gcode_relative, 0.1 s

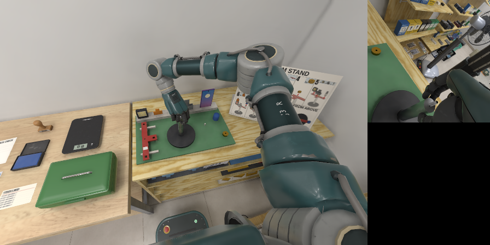R 500 -90 158, 1 -1 -100, -92 -40 0, 23, tips 15 27 124, 23 66 125, 7 66 125, -10 40 66, -21 39 59. Base. Head -13 53. Camera 127 -19 633, 58 -13 -80, -22 -97 0

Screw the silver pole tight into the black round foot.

G91 G1 X0.0 Y0.0 Z0.0 A0.0 B0.0 C0.0 S15.1
M100 (thumb) 1.1 5.7 -0.9
M100 (index) 0.0 -3.8 0.1
M100 (middle) -1.0 -3.3 0.0
M100 (ring) 0.1 -0.2 -2.6
M100 (little) 0.8 1.0 -2.1
